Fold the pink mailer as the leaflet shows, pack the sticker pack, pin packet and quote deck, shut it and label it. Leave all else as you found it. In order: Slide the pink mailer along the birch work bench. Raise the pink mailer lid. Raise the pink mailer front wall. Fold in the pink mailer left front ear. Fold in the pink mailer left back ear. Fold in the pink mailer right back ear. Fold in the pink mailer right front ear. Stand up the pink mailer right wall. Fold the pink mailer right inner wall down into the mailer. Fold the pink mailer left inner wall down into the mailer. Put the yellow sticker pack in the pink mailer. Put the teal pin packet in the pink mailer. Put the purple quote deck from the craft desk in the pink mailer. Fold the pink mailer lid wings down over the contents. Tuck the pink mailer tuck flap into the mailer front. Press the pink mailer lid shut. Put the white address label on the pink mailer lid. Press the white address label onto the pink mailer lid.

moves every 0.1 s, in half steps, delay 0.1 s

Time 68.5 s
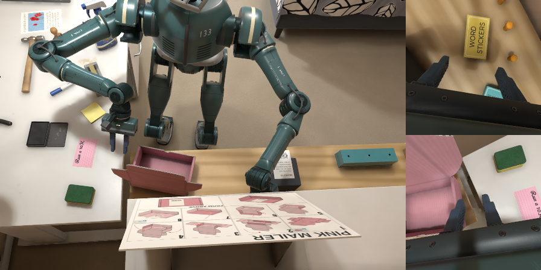C564 R449762358491582443401500515032e387721425 L583780307536589472439500421086e597727390

hold
hold
hold
L522512482497502497492
L544526464497502494500
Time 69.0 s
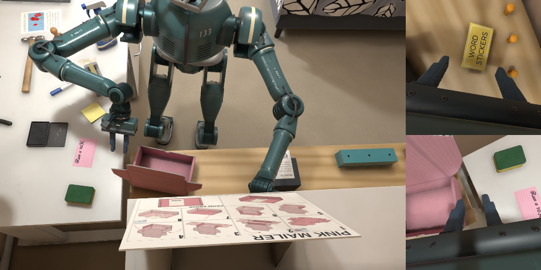C564 R449762358492582443401500515032e387721425 L586782305538589475445500416086e593728388

L547534461497500494500
L537534466496500496500
L526536475496502496500
L515534484
L507522493
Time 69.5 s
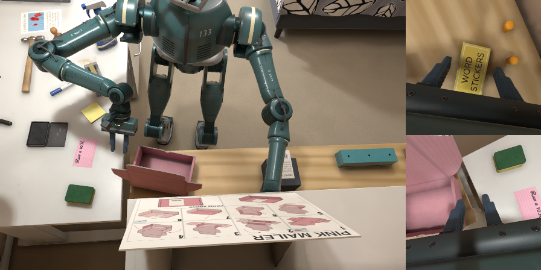C564 R449762358491582443401500515032e387721425 L597791297541587473444500417078e582731385

hold
hold
L501502499500500500473
hold
hold
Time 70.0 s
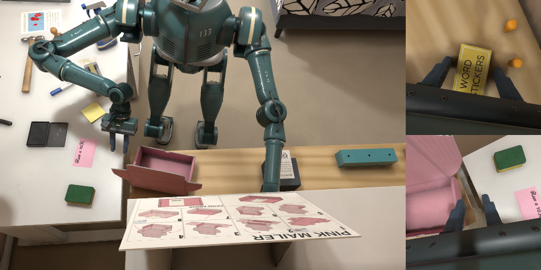C564 R449762358492582443401500515032e387721425 L598794296542587473444501417077e578732385

L499500499
hold
hold
hold
L500500500500500500495
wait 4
L485478511
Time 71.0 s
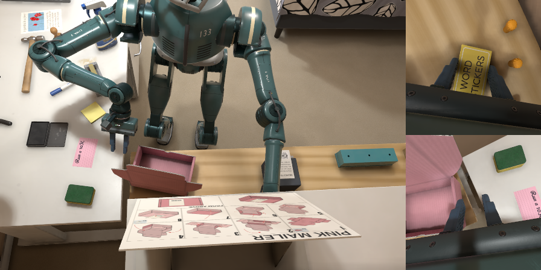C564 R449762358492582443401500515032e387721425 L598794296542587473444501417054e578732385

L468454523
L453450536
L435460547501500501500
L426466554
L424470555
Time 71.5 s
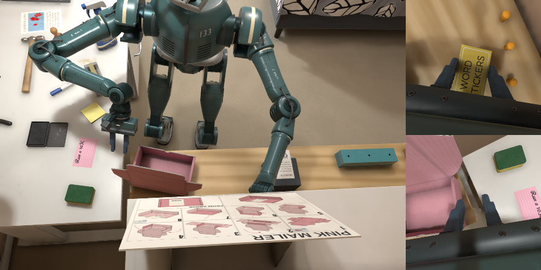C564 R449762358492582443401500515032e387721425 L588784302542586472444500417054e592729388

L418470563503520500500
L408470573503546500500
L404470583503560500500
L400472588503564500500
L396472584503564500500
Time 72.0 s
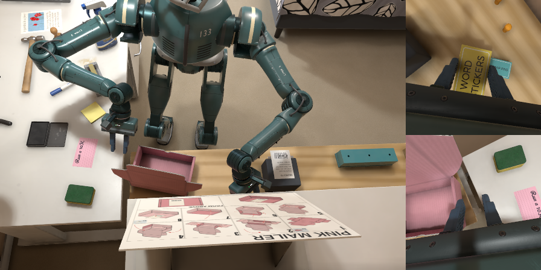C564 R449762358492582443401500515032e387721425 L564775320532586461423500437054e602727393

L393472581503564500500
L384476570501560501500
L373484555501550501500e461492475
L367492535500540500500e436492463
L365496523500534500500
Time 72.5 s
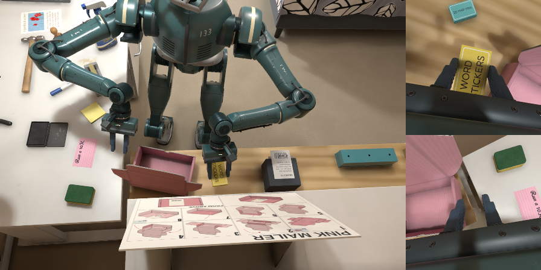C564 R449762358491582443401500515032e387721425 L534768340506587450401500487054e601725392

L368500517500532500500
L372502512500530500500
L402514503500522500500
L440528494500512500500
L474524493
